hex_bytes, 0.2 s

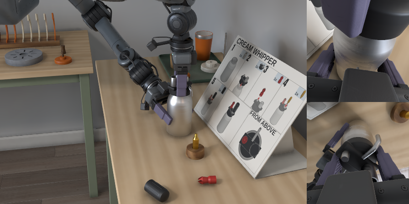R 82 541 1174, 0 100 0, 5 0 -100, 67. L 82 641 1176, 59 40 -70, -76 0 -64, 80. Base. Camera 1549, 0 45 89, 100 0 0

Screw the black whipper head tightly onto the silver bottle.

8068058047FE804BD0000800800800800800800412800800800
